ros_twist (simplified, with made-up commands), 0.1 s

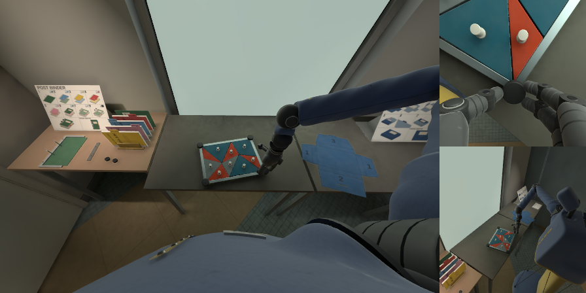R 482 -302 53, 0 0 -100, 56 -83 0, 32, tips 0 -28 176, 15 27 178, -15 26 177. Base. Camera 129 -15 767, 60 -6 -80, -11 -99 0

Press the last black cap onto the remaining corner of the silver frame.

twist: {linear: {x: 0.003, y: 0.006, z: -0.015}, angular: {x: 0.00, y: 0.00, z: 0.00}}
gripper: {position: 0.017}
thumb: {thumb_x: 0.000, thumb_y: 0.000, thumb_z: 0.000}
index: {index_x: 0.000, index_y: 0.000, index_z: 0.000}
middle: {middle_x: 0.000, middle_y: 0.000, middle_z: 0.000}
cmd_vel: {linear: {x: 0.000, y: 0.000}, angular: {z: 0.00}}
